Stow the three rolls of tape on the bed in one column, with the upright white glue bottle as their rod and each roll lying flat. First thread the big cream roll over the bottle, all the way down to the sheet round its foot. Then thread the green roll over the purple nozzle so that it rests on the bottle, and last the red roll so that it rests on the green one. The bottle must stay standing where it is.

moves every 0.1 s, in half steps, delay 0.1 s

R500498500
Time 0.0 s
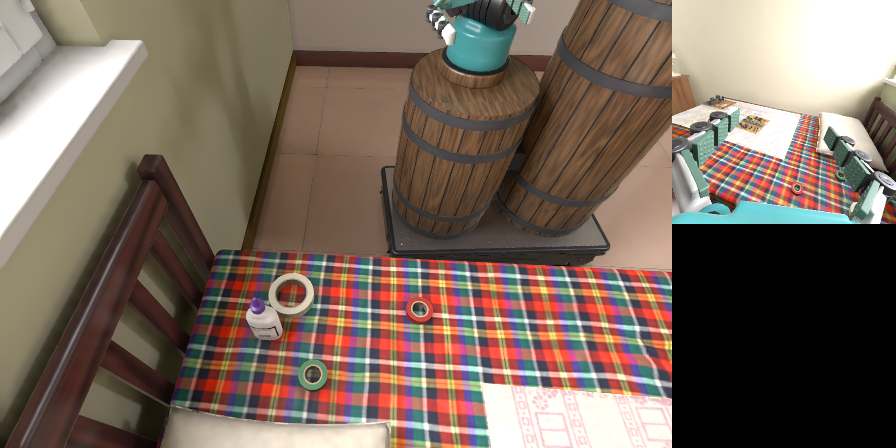C554 R558570401523510403403514478116

R492508496
R480526492
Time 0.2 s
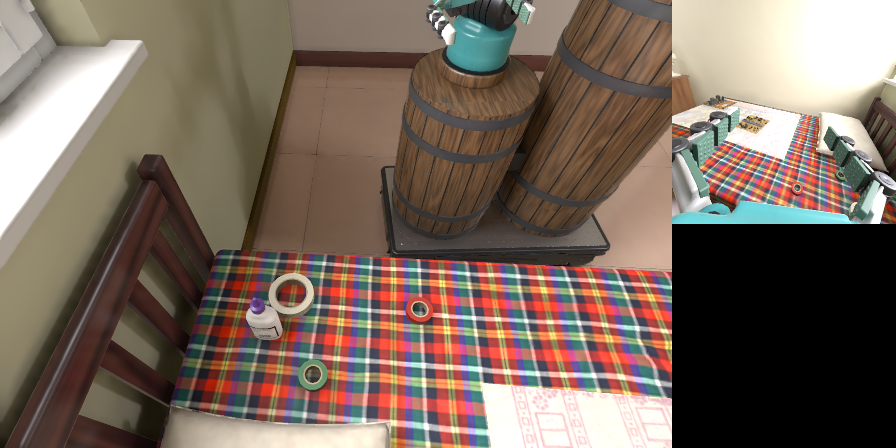C554 R558571401523510403403514478116

R463546484503500501500
R447566479504502501500
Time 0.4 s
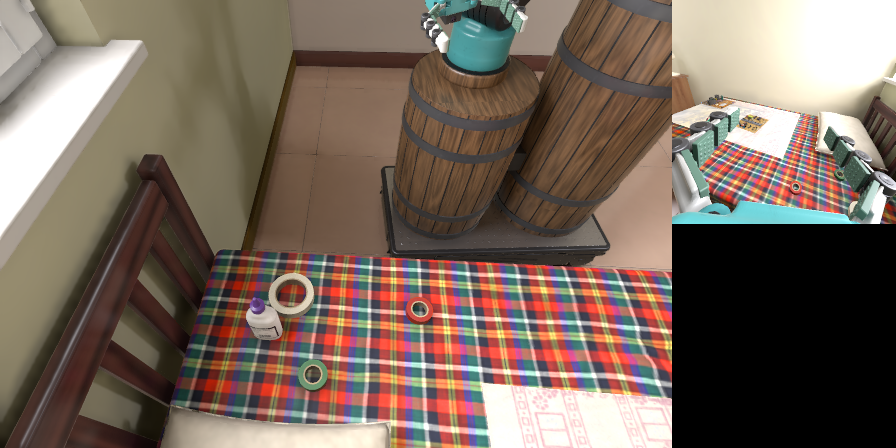C554 R555575400523510403403514478116

R440578475507502502500
R437582474512504505500
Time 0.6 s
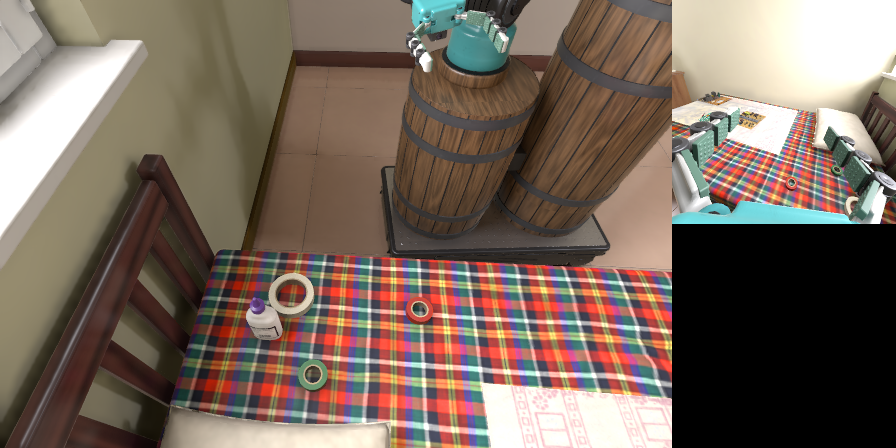C554 R548583397522511403403514480116

R435582475514504504500
R435582475516504505500
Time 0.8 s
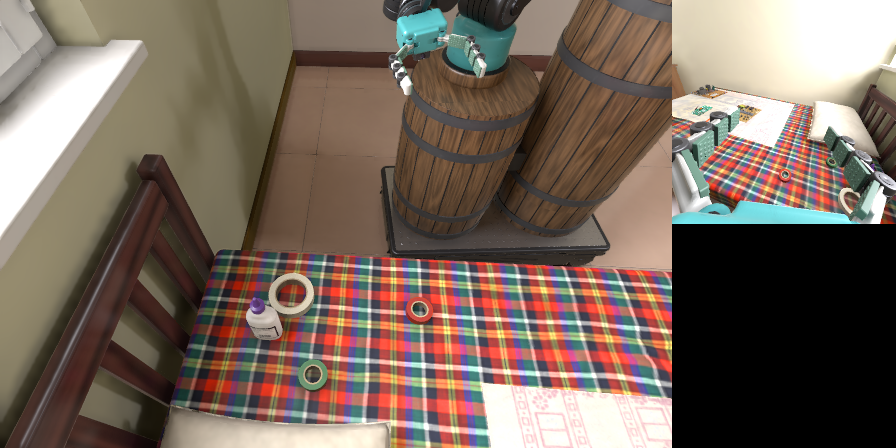C554 R541592394520515403403513482116

R435582475518506505500
R436582477518506505500
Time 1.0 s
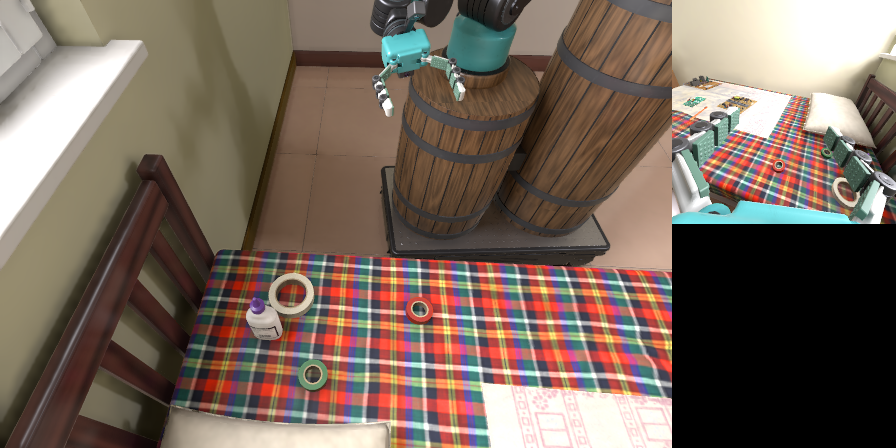C554 R534601391519521404402512484116

R436582477518506505500
R435582475516506505500
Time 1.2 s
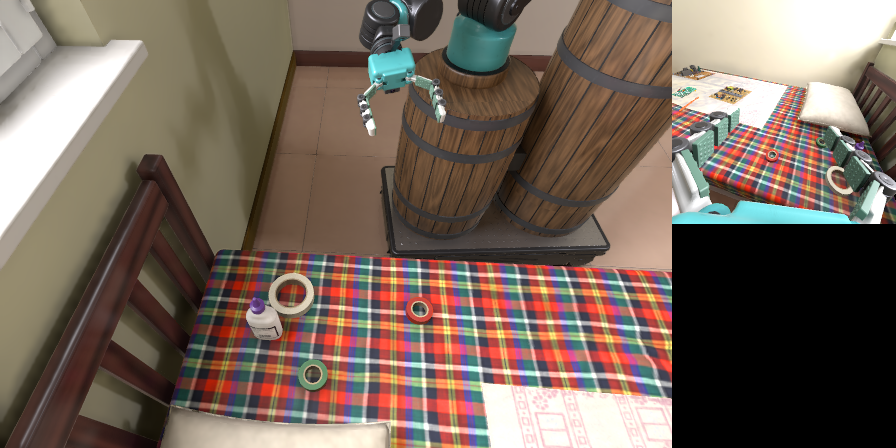C554 R527611389516527405402512487116

R435582475516506505500
R436582477519506507500
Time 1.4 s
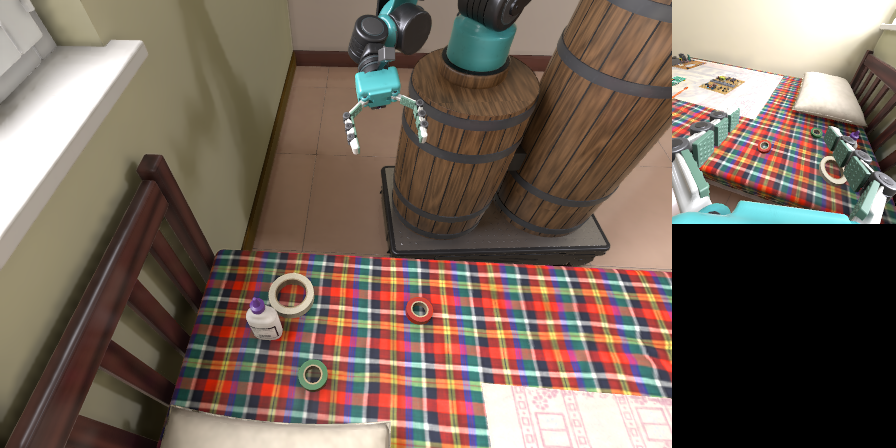C554 R519620386513532406401511490116

R436580477519506507500
R436580477516506505500
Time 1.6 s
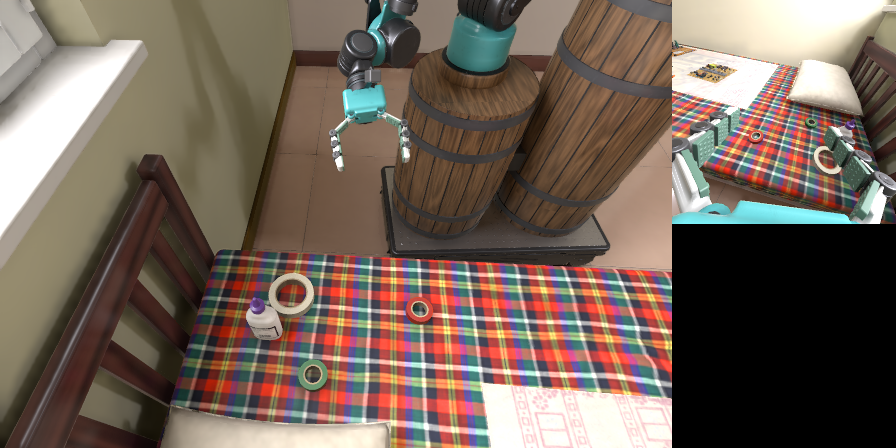C554 R512630383511539408401509492116

R436582477516508505500
R436582477516508505500
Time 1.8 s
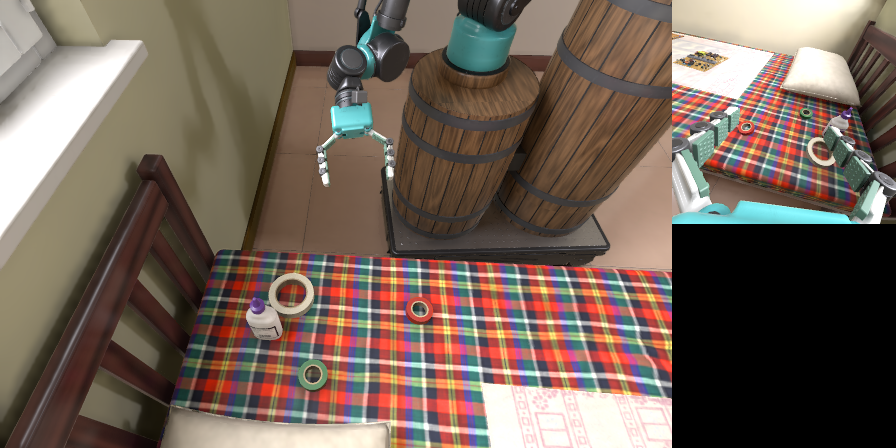C554 R505639380508544410400508495116

R438580476516506505500
R436580477518506505500
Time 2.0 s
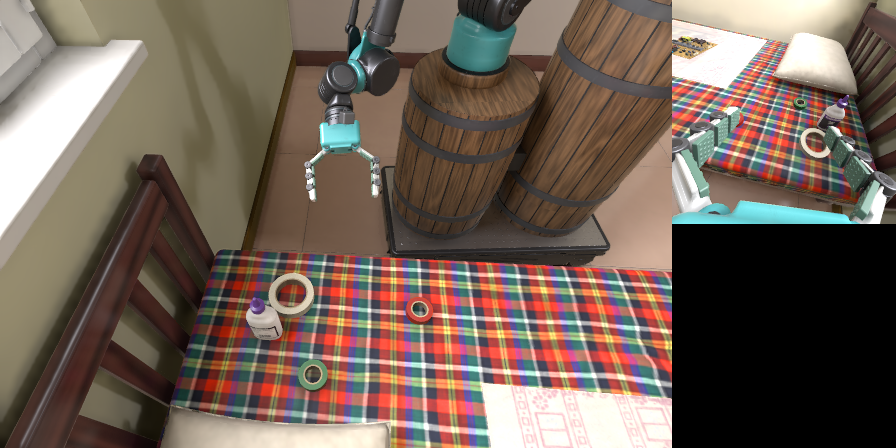C554 R498649377505549413400506498116

R436582477518506505500
R436582477516506505500
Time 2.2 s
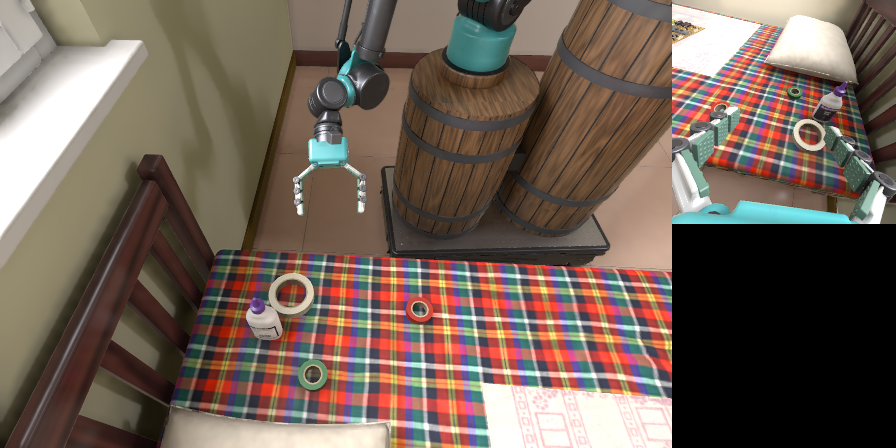C554 R490658374502555416400504500116

R436580477514506506500
R438580476512506505500
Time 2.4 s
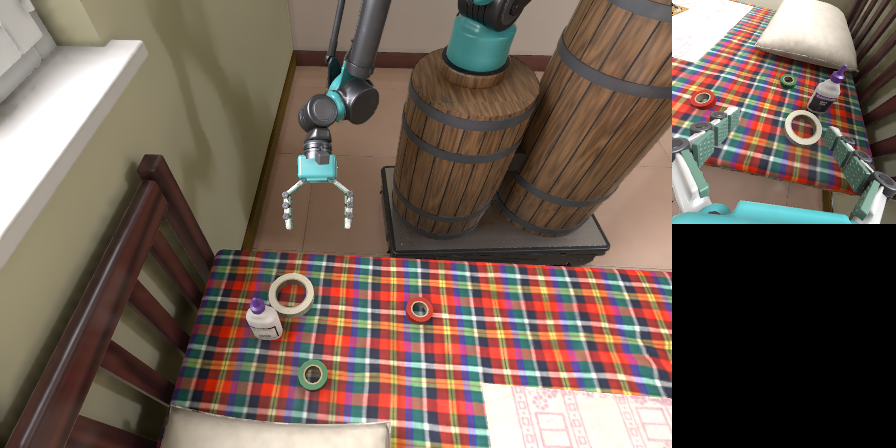C554 R483667372500559419400503502116

R440580477509504503500
R445580478507504502500
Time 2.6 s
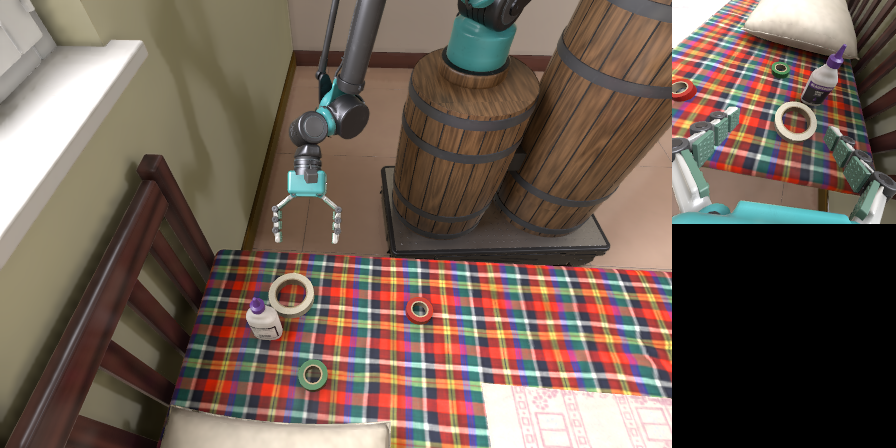C554 R476677369498562422400501504116

R458566482
R476546485
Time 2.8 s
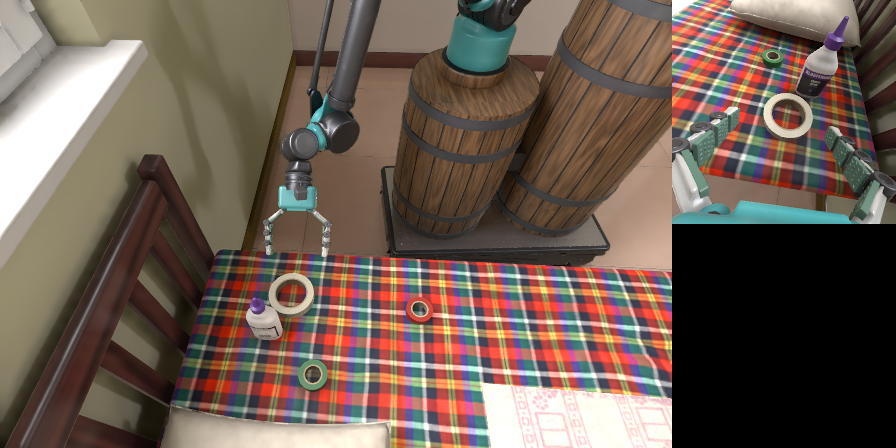C554 R470686366496564423400501505116

R489526493
R497510497501500502500
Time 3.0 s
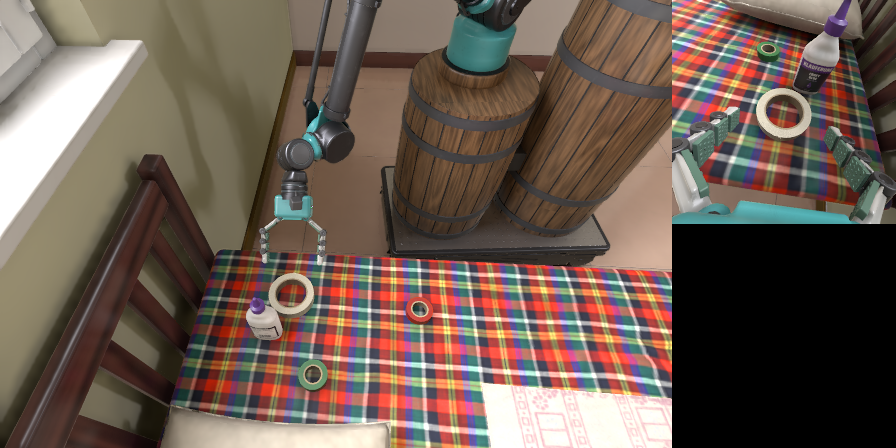C554 R468691364496564423400501505116

hold
hold
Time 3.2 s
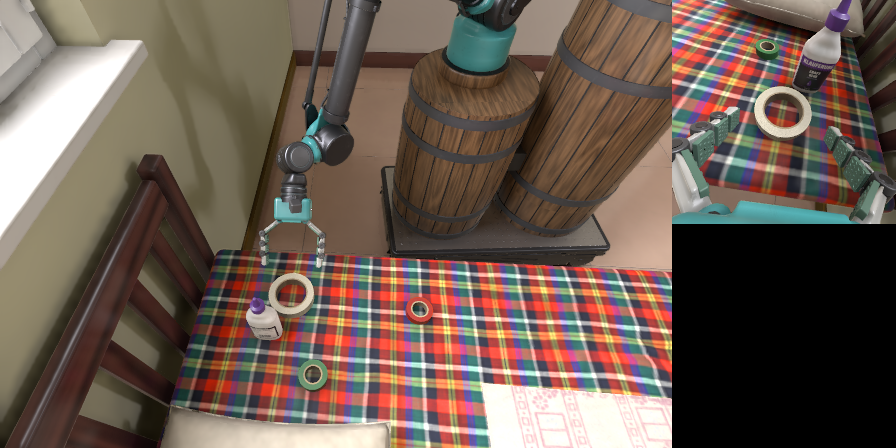C554 R468692364496564423400500505116

R501496502
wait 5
R503492501
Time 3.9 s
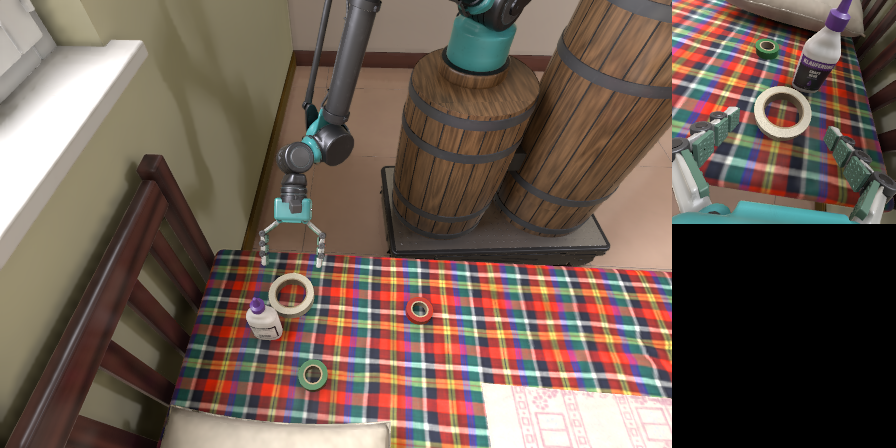C554 R468692364496564423400500505116

hold
hold
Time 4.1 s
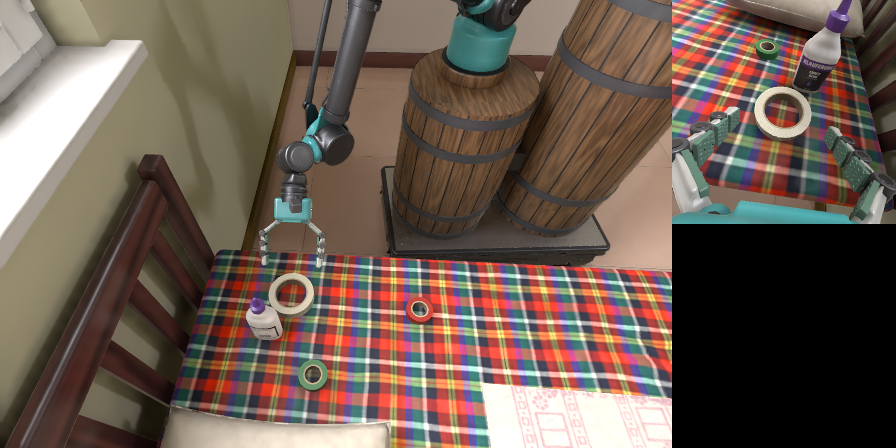C554 R468691364496564423400500505116

hold
R501516497
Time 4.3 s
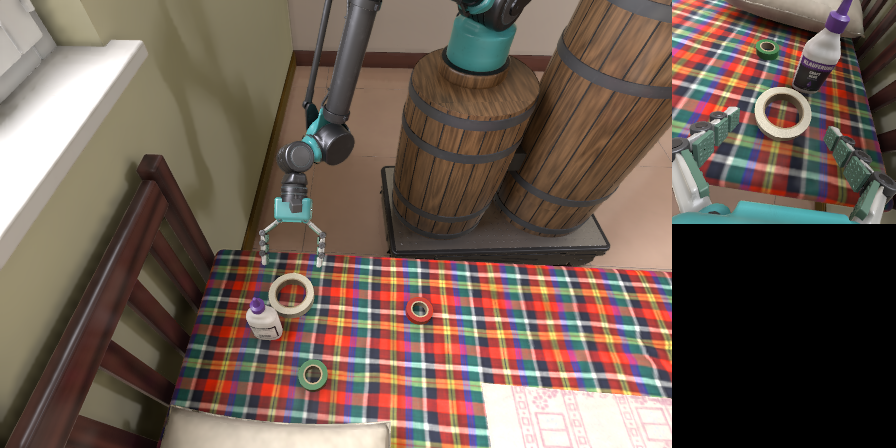C554 R468691364496564423400500505116

R501538489
R498552475
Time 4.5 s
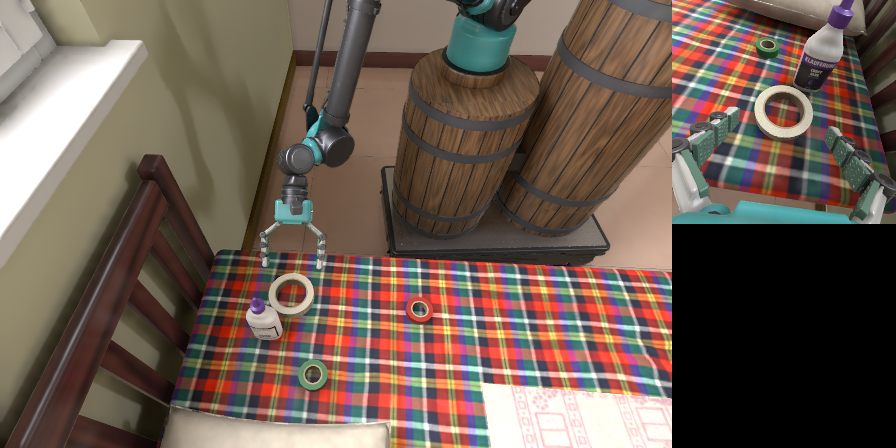C554 R468694364496564423400500505116

R500552466
R499534465
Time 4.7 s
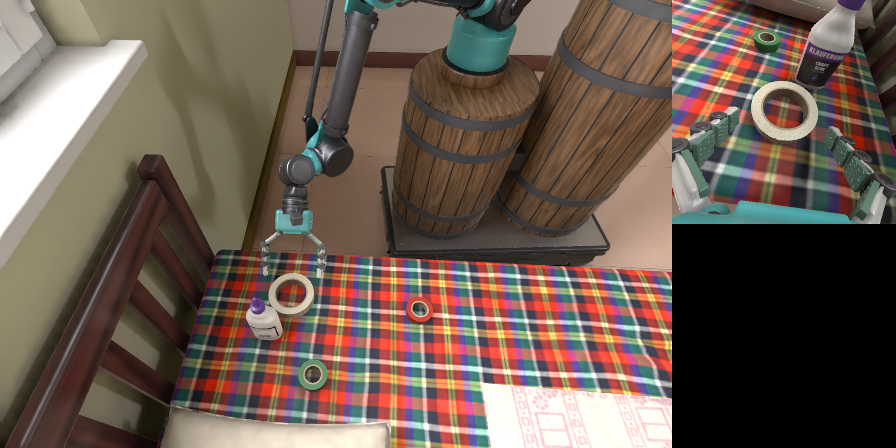C554 R468700360496564423400500505116

R500512466
R499500471
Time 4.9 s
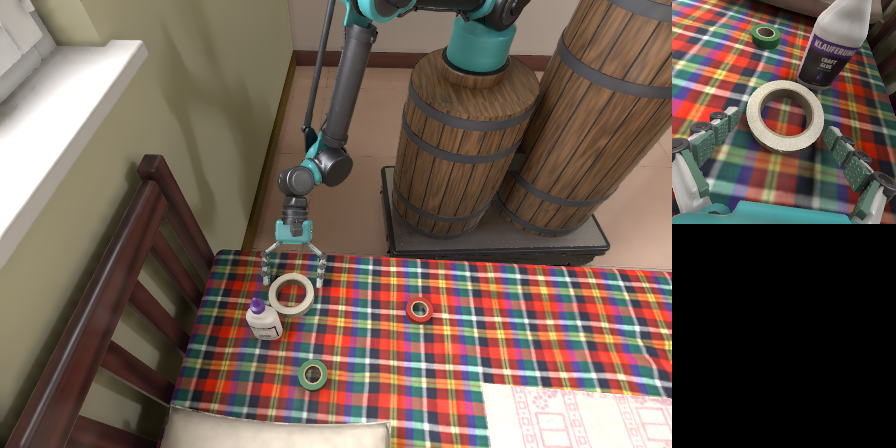C554 R468704356496564423400500505116

R500496475500500500480
R501496483
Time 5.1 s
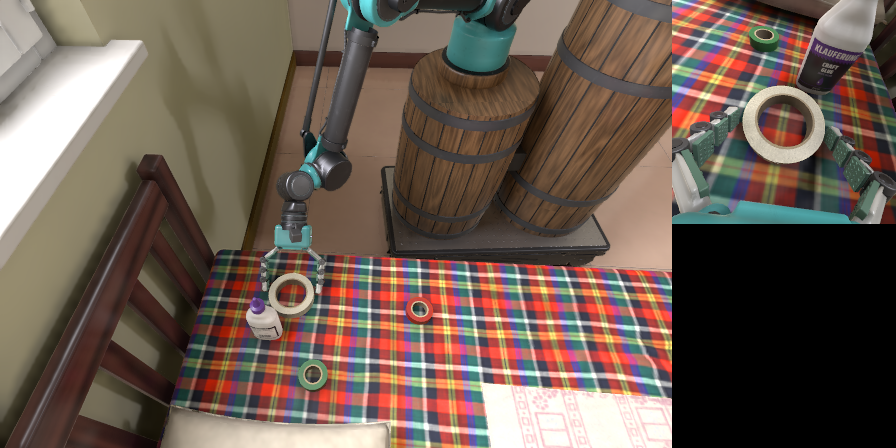C554 R468704353496564423400500505116

hold
hold
